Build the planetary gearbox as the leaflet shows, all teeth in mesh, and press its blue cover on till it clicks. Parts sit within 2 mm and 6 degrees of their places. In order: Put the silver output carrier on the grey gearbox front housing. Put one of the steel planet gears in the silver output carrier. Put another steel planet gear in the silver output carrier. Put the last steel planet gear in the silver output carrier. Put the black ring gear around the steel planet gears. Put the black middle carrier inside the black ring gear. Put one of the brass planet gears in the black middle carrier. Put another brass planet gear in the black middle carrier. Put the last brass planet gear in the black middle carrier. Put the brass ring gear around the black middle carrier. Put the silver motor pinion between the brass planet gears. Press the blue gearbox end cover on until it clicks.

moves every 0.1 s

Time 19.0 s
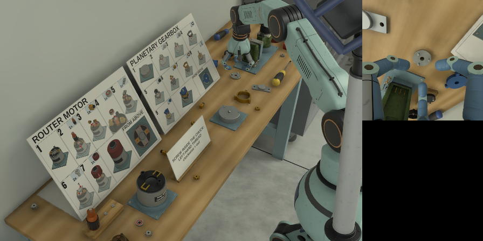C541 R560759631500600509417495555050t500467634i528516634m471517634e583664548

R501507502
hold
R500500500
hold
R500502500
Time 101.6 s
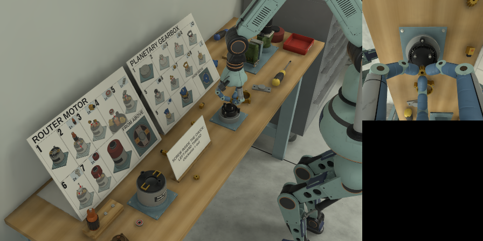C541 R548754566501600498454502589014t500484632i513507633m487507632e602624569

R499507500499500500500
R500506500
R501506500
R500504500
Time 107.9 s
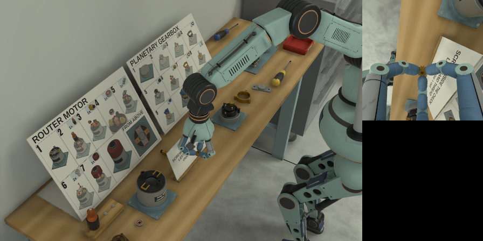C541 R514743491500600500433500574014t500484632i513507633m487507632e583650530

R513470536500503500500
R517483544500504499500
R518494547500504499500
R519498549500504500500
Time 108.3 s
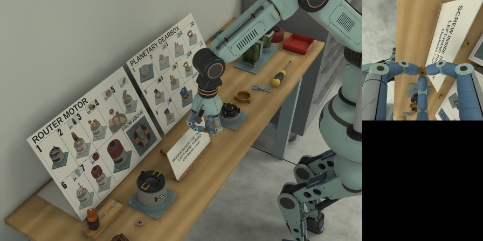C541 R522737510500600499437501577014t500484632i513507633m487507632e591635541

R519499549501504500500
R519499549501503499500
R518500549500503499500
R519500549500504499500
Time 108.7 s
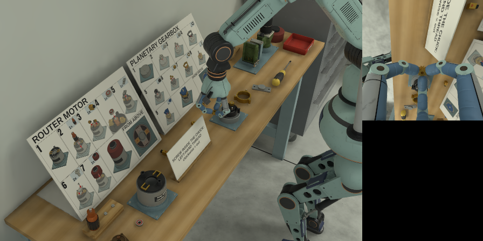C541 R530736532500600499441501581014t500484632i513507633m487507632e598627553

R519500549501504500500
R519499549501504500500
R519503549500503499500
R517509546500503499500
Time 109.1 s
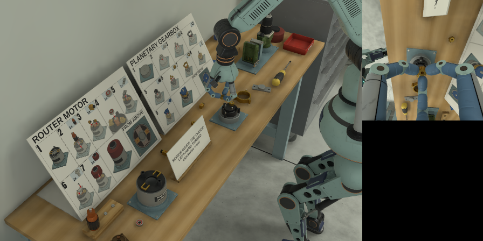C541 R539738553500600499445501584014t500484632i513507633m487507632e605621562

R514518538501504500500
R511528526501503500500
R506530514501502500500
R502524506501502500500
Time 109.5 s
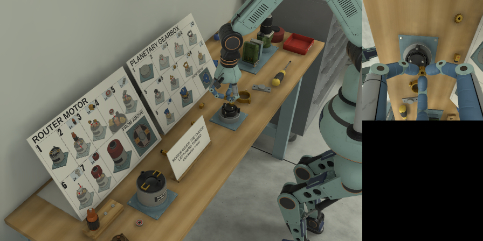C541 R542749563500600500449500586014t500484632i513507633m487507632e603623567

R501515501
R500506500
hold
hold
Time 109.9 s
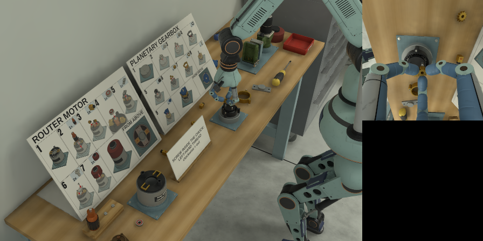C541 R543751563500600500450500586014t500484632i513507633m487507632e600625567

R499505499499503500500m506495496
R499509499498506500500
R499508499498504500500
R500506500i494495496
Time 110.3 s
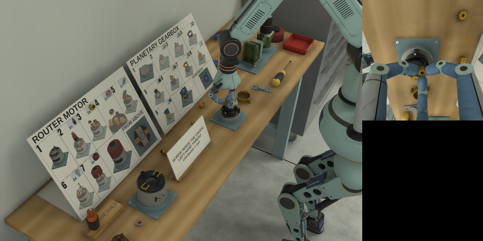C541 R542754563500600498454502589014t500484632i513507633m487507633e598626567

R500505500
R500504500
R500502500
R500501500
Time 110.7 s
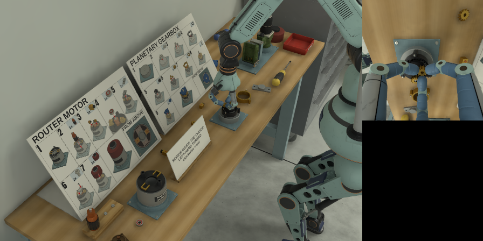C541 R542756563500600498454502589014t500484632i513507633m486507632e597627568

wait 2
Rt500504498i495497497m505497497
Rt500501499i498499499m502499499
R500499500t500499500i501501500m499501500
R500498500t500496500i503502500m497502500
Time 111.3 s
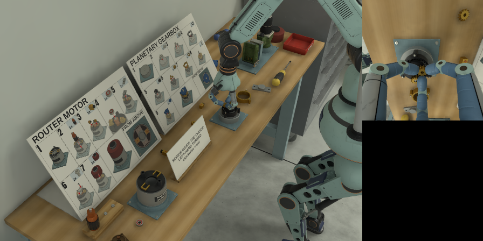C541 R542756563500600498454502589015t500484632i513507633m486507632e597627568

R500496500t500494500i505503500m495503500
R500494500i505503500
R498490499500499500500m497502500
R493487498i502502500
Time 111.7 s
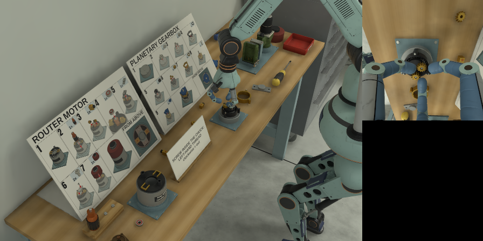C541 R541752563500600498454502589026t500478632i518510633m482510633e599626567

R479492494500497500500
R463499489501496500500
R453505486501495500500
R451508485501495500500
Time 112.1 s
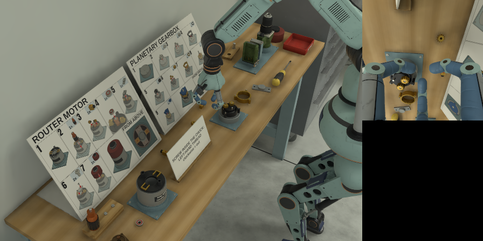C541 R525752558500600499448501586027t500478632i519511633m481510633e592632565

R457515487501495500500
R466521490500496501500
R480522494500497501500
R493519498500498501500
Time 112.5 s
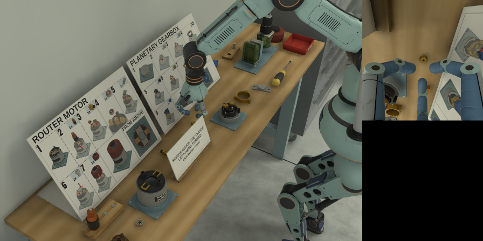C541 R513760554501600499444501583027t500478632i519511633m481510633e581644562

R499511500
R501504501500499501500
hold
R500500500
hold
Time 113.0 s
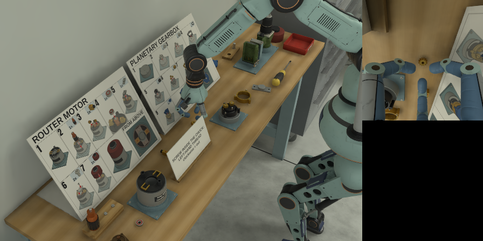C541 R513762555500600499443500582027t500478632i519511633m481510633e580646562

R500504500
R500509501500501500500
R500514501
R500517501500502500500
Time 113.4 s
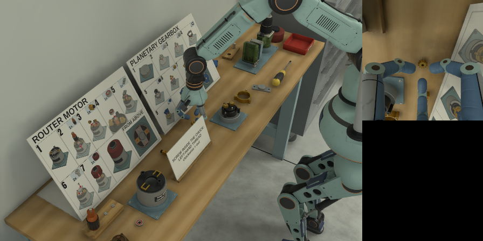C541 R513766555500600499443500582027t500478632i519511633m481510633e579648562

R500516501
R500511500
hold
R500502500
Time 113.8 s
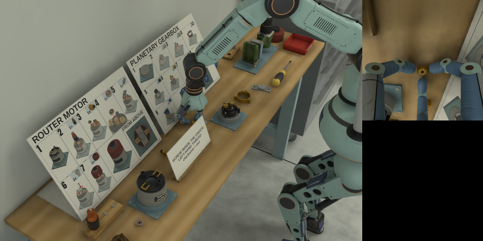C541 R513771555500600499445500583027t500478632i519511633m481510633e577651562

hold
hold
Rt500506500i495497500m505498500
hold
hold
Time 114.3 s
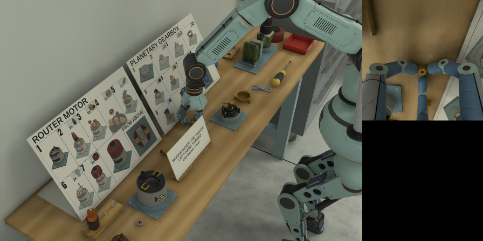C541 R513771555500600499445500583020t500482633i516509633m484509633e577651562

Rt500504500i495497500m504498500
Rt500503500i495497500m504497500
Rt500499500i499500500m504497500
Rt500500499i498499498m502499499
Rt500503497i495497496m504498496
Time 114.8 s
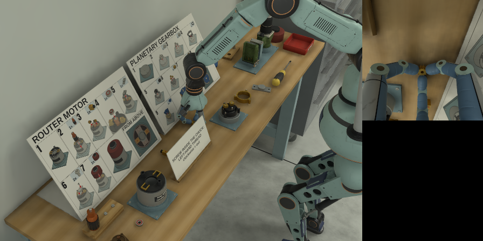C541 R513771555500600499445500583014t500484633i513507633m487507633e577651562

R500499500
R500492500t500504498m504498497
R501483500500501500500m505498497
R505471501500502500500
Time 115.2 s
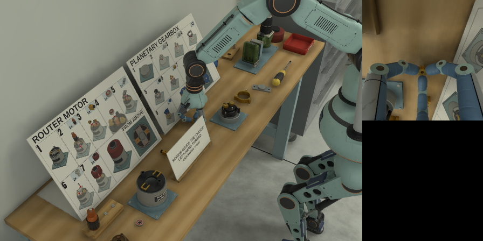C541 R513767555500600499445500584014t500484632i513507633m487507632e578648562

R511461502500503500500
R524462503500503500500
R537469505500503499500i494496496
R547480506500503499500m505497496
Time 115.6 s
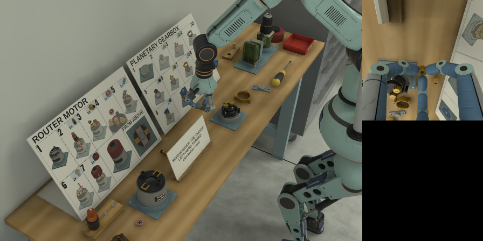C541 R523752556499600499449500586014t500484633i513507633m487507632e590634563

R550490507500504499500t500505497i493496495m506496496
R550494507500504499500i493495495
R543497505500503499500
R530503503
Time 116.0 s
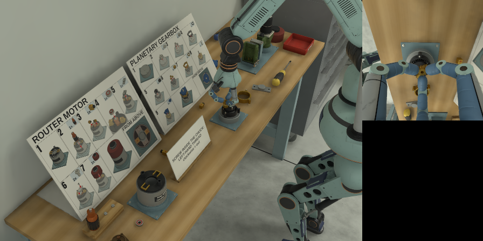C541 R544749559500600499453500588014t500484633i513507633m487507632e602623565

R515508502501501500500
R506507501
R501503500500501499500
R500501500
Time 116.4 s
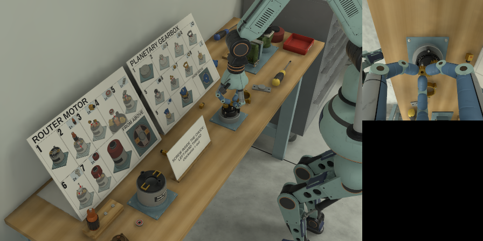C541 R548751559500600500455500589014t500484633i513507633m487507632e603622566

hold
R500501500
R500505500499499501500
R501508501499499503500
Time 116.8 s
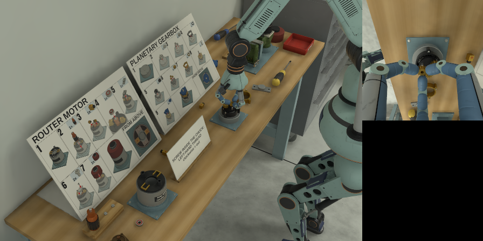C541 R548752559500600499454500589014t500484633i513507633m487507632e603623566

R500508501
R500506500499500501500
R500505500
R500504500
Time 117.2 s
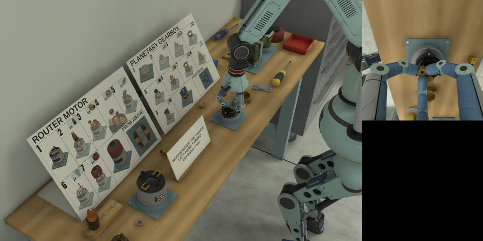C541 R548755560497600498454500589014t500484633i513507633m487507632e602624566

hold
R500501500
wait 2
Rt500504497i495496496m505497496
Rt500501499i498498499m502499499
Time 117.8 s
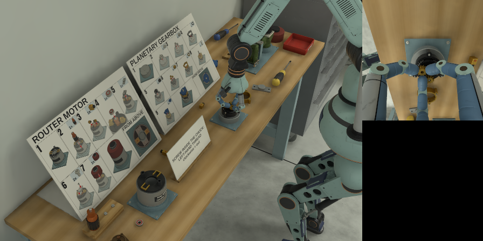C541 R548756560497600498454500589014t500484633i513507633m487507632e601624566

R500499500t500499500i501501500m499501500
R500498500500499500500t500497500i503502500m497502500
R500496500t500494500i505503500m495503500
R500494500t500485501i515508500m486508500
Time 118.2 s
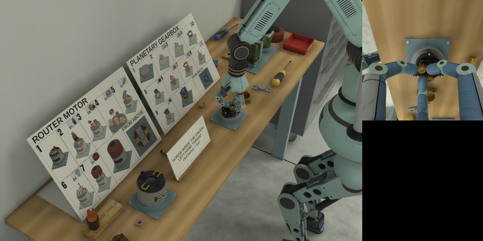C541 R548755560497600498453500588020t500481633i515509633m485509632e602624566

R500491501500496500500t500484506i520512510m480512510
R501488503500491500500t500483509m483510510
R504490510500486500500
R508495517501484500500
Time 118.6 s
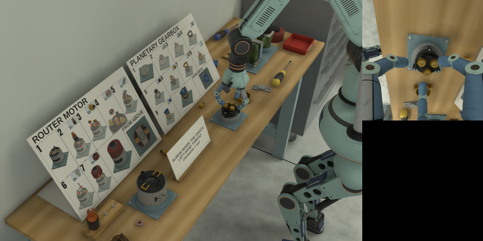C541 R549751561497600498445500584059t500463640i533519642m467519641e605621567

R510499521501483499500t500496502
R510502522500482499500t500499501
R509503522500482500500
R510502522501482500500
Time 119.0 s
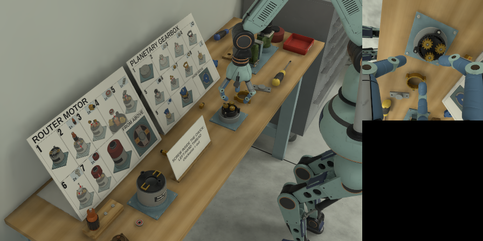C541 R553751571498600498423500564065t500459643i535520643m465520642e607620571

R511502522501482500500
R510502522500482499500
R510502522500483499500
R510502522501483500500
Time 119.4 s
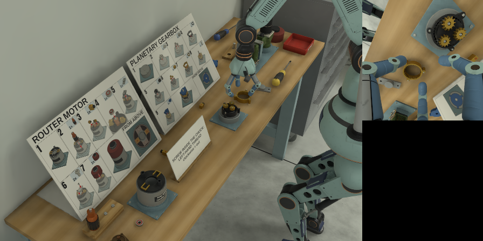C541 R558752581499600498409500541065t500459643i535520643m465520642e609620575

R510502522501482500500
R510503521501482500500
R509507520501482499500
R508511517500482499500
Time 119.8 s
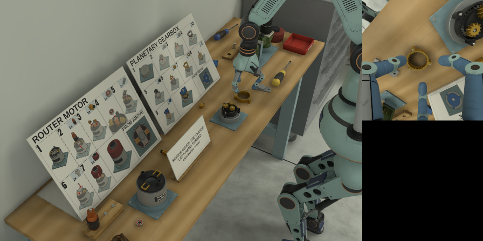C541 R562754590500600499401500515065t500459643i535520643m465520642e610620578

R505514511500485500500
R502513505501489500500
R500508501501494500500
hold
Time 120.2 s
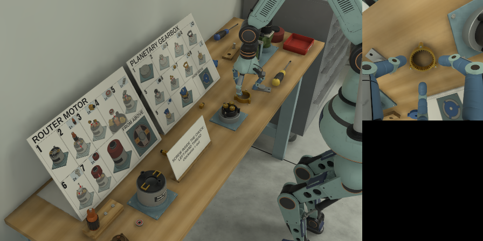C541 R563759593500600500400500498065t500459643i535520643m465520642e607623581

hold
R501500500500500500500
hold
R500500500
R500501500
R500506500
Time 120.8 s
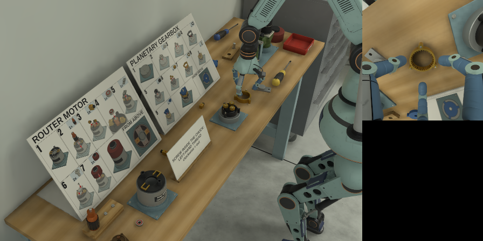C541 R563759593500600500400500497065t500459643i535520643m465520642e607623581

R500513499
R500518499500499500500
R500519500
R501517500
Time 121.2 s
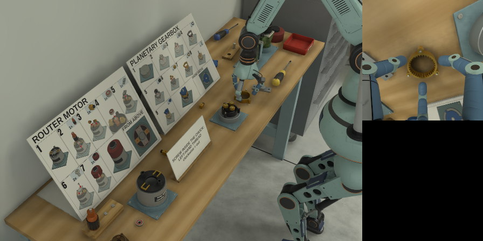C541 R563766593500600500400500496065t500459643i535520643m465520642e602627582

R501514500
hold
R500502500
hold
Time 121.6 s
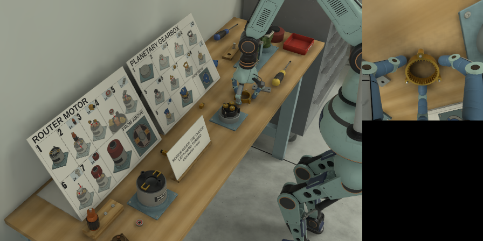C541 R564770593500600500400500497064t500460643i535520643m465520642e599629583

hold
Rt500503498i496498494m504498494
Rt500506493
Ri496498494m504498494
Rt500503496i496498494m501499499
Rt500502502i495497499m505497499
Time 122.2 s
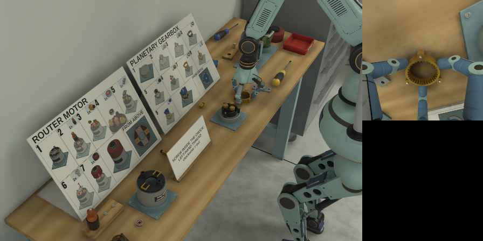C541 R564770593500600500400500497056t500464637i531518635m468518637e599629583

Rt500505502i490494498m511493497
R500499500t500510500i487492497m516491494
R500493500500497500500t500511498i486492496m514492495
R500486500500493500500i487493496m513493495
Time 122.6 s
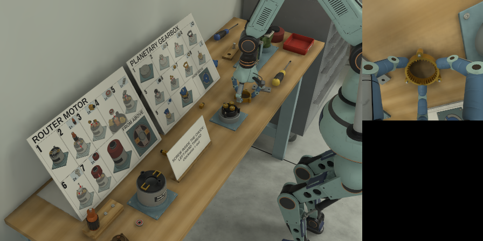C541 R564768593500600500400500493053t500464641i530517637m471517637e600628583

R500476499500489500500
R498468498500486500500t500511496
R496465494500484500500
R493466489500483499500
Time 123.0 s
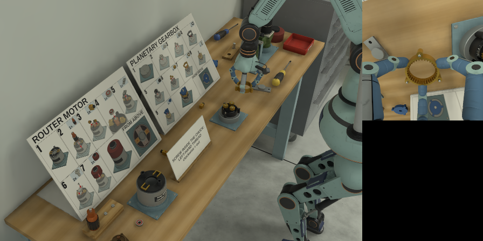C541 R563754591500600500404500471053t500464641i530517637m471517637e609621579

R489473481500483499500
R485480475499483500500
R482487471499483500500
R482493469500483500500
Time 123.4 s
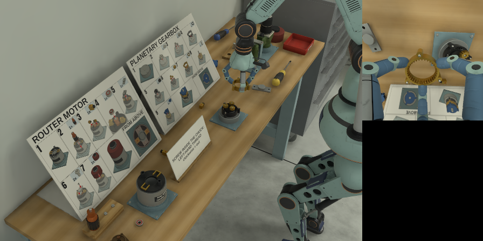C541 R556746580501600500415501448053t500464641i530517637m471517637e612618574

R481497468500483500500
R482500468499483500500
R483503470499484500500
R484507474500485500500
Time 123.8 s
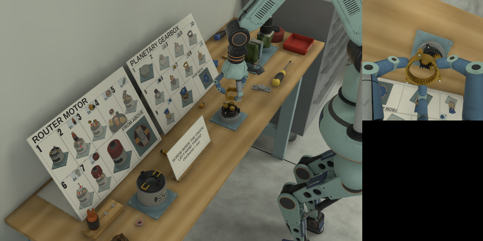C541 R549746568501600500428501430053t500464641i530517638m471517637e607620569

R490511483500488500500
R496513493499492501500
R499508498499495501500
hold
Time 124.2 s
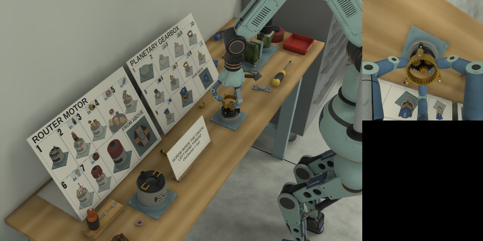C541 R546751563500600500439500421053t500464641i530517638m471517637e602623567

hold
R500503500502501498500
R499506499503502497500
R499507499502501498500t500512495i486494495m512493496
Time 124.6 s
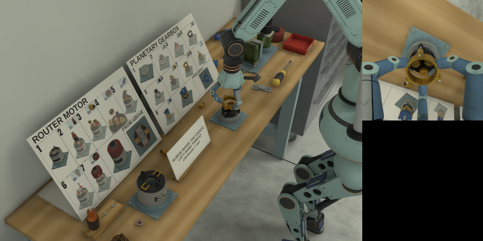C541 R546753563503600503438504422053t500464641i530517638m471517637e601624566

R500507499501500499500
R500507500
R500507500
R500507500
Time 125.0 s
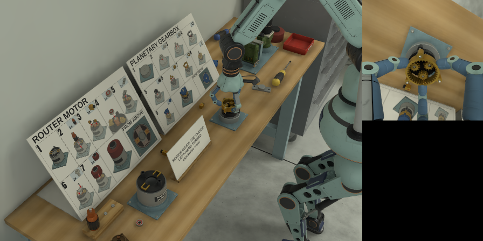C541 R546755563504600503438505422053t500465640i529518637m470517637e598626566

R501507500
Rt500511496i488493497
hold
R500504500
hold
R500503500
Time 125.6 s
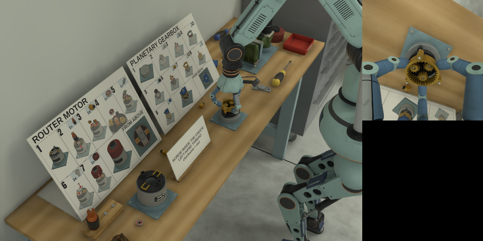C541 R546756563504600503438504422053t500465640i529518637m470517637e598627566

R500498500
R500492500
R500487500
R501485500
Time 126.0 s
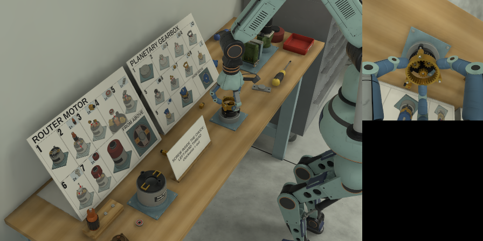C541 R546753563504600503438505422053t500465640i529518638m470517638e600625566

R500491500
hold
Ri488491495m513493495
hold
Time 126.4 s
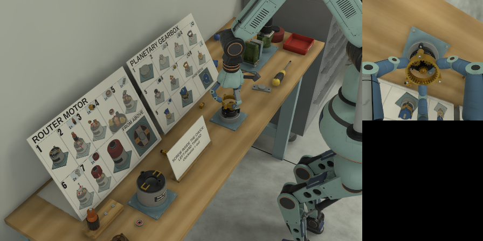C541 R546751563504600503438505422053t500465640i530518638m470517638e601624566

hold
R501502501502499502500
R502505501503498504500
R501507500502498503500
